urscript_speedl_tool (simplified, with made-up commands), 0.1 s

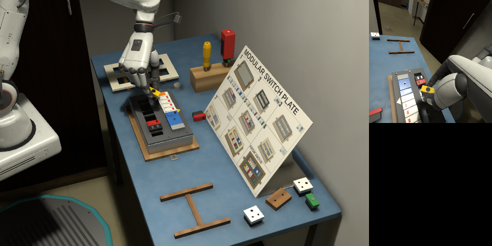R -114 995 1259, 20 98 -8, -42 2 -91, 6, tips 22 47 176, 22 83 178, 10 64 89, -15 61 79, -31 59 72. Base. Camera 1155, 0 67 74, 100 1 0

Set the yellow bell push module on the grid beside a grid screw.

speedl(in_tool([-0.126, -0.089, 0.026, 0.47, 0.52, -1.33]), a=5)
rq_move(255)
set_thumb([0.000, 0.000, 0.000])
set_index([0.000, 0.000, 0.000])
set_middle([0.000, 0.000, 0.000])
set_ring([0.000, 0.000, 0.000])
set_little([0.000, 0.000, 0.000])
set_base([0.000, 0.000, 0.00])
